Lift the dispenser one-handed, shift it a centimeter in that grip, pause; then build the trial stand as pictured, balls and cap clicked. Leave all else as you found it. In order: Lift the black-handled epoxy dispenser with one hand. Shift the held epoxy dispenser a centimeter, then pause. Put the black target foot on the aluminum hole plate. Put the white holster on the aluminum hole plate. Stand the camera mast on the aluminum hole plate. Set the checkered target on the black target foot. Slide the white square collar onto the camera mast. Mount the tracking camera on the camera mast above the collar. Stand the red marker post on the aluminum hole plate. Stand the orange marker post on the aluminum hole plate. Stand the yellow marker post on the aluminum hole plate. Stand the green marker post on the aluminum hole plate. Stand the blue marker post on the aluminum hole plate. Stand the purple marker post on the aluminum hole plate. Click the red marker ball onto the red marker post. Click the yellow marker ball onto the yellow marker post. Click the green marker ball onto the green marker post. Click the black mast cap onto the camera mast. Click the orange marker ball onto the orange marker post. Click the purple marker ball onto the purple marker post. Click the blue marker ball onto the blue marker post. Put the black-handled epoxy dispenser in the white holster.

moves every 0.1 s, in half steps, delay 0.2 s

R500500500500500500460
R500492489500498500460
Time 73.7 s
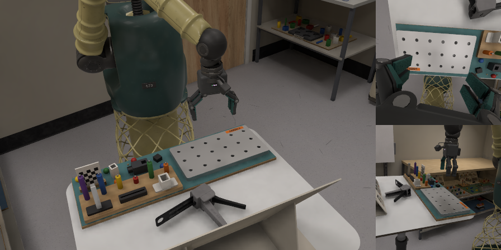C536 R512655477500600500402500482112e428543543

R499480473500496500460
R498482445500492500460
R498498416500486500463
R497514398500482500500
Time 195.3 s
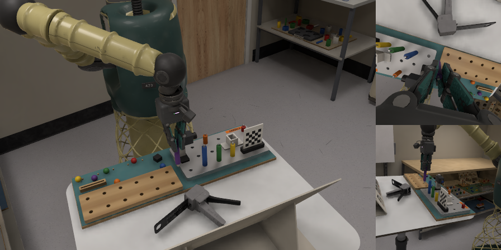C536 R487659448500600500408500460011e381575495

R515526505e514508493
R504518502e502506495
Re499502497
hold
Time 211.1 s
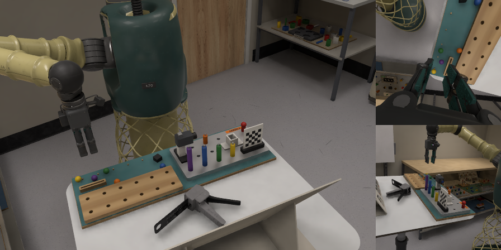C536 R411663450500600500539501408033e306605510

R483572495e486534498
R496558500
R500538500
R502518501
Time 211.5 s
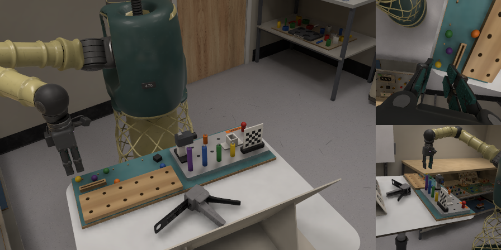C536 R403679447499600501539501408034e303612510

hold
hold
hold
hold
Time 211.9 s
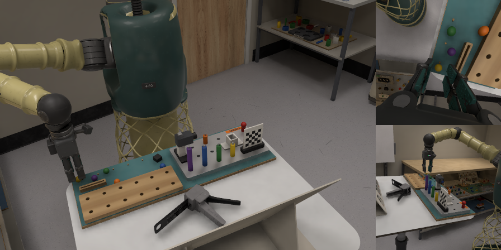C536 R403682447499600500539501408034e303613510

hold
R502498501
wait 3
R502516501500498500500
R502530501
R502532501499498497500
R501522503
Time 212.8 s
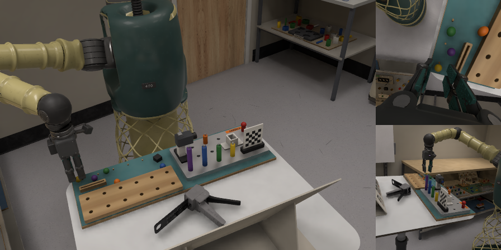C536 R403684447499600500540501408033e303613510

R499512502500500500500
hold
hold
R502498501500500500474
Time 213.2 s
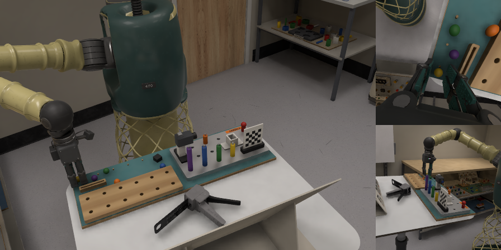C536 R403689447500600500541500409034e302614509

hold
hold
hold
hold
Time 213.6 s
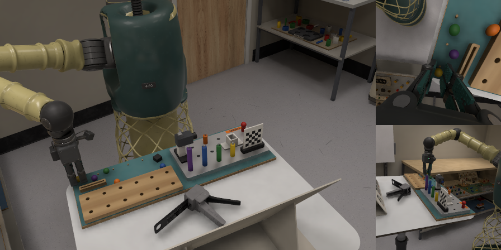C536 R403689447500600500541500409016e302614509

hold
R502478501e497498503
R506452501e501488503
R523428503e513472499
R542420508e529460493
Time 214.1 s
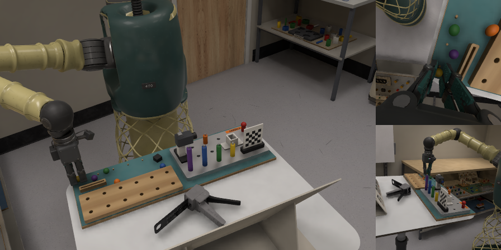C536 R403685447500600500541500409015e302613510

R567428512e546456481
R586444514e559456471
R598462515e570458465
R602476516e573468462
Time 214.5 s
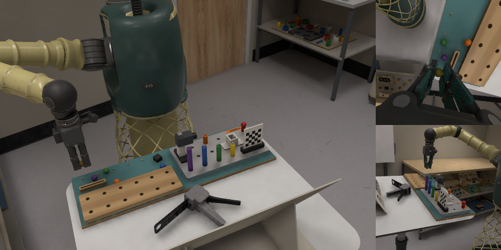C536 R414670449500600500541500409015e312604506

R605482515e577468464
R605484515e579472465
R604486517e582474468
R604486517e583476471
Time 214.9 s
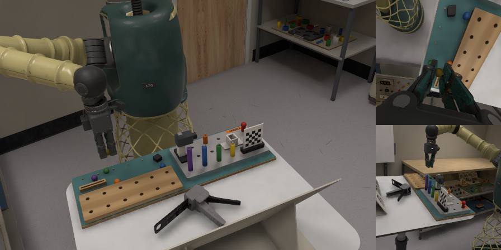C536 R436665452499600500540501409015e329597498

R604486517e586478472
R604486517e586480474
R605486515e588480478
R605486515e591482481
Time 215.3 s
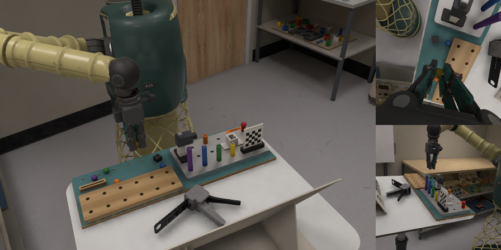C536 R458662455499600500541501409015e348592492

R604486517e590486485
R604486517e591488487
R604484517e594488491
R604486517e592490494
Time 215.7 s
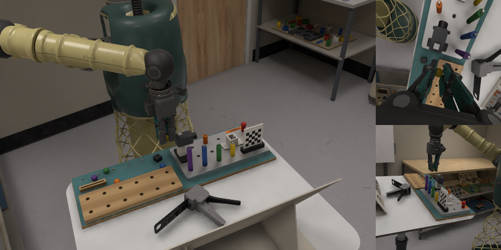C536 R481658458499600500541501409015e369588488

R604486517e593492497
R602488516e594496500
R604494517e595500502
R602506516e595508502
